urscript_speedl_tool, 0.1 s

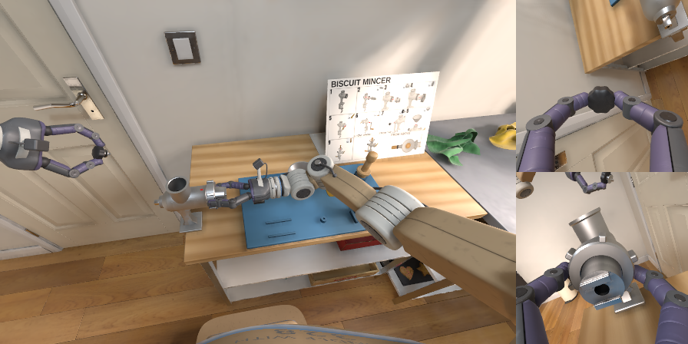R -115 454 315, -99 0 -16, -14 47 87, 64, tips 0 -42 146, 0 39 146. L -368 328 344, 41 72 56, -8 64 -76, 23, tips 0 19 145, 0 -20 146. Base. Head -9 49. Camera 582, 0 75 66, 100 0 0

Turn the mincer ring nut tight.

speedl(in_tool([0.000, -0.005, 0.001, -0.01, 0.00, 1.40]), a=5) # right
rq_move(155) # right
set_thumb([0.000, 0.000, 0.000]) # right
set_index([0.000, 0.000, 0.000]) # right
speedl(in_tool([0.000, 0.000, 0.000, 0.00, 0.00, 0.00]), a=5) # left
rq_move(239) # left
set_thumb([0.000, 0.000, 0.000]) # left
set_index([0.000, 0.000, 0.000]) # left
set_base([0.000, 0.000, 0.00])
set_head([0.00, 0.00])
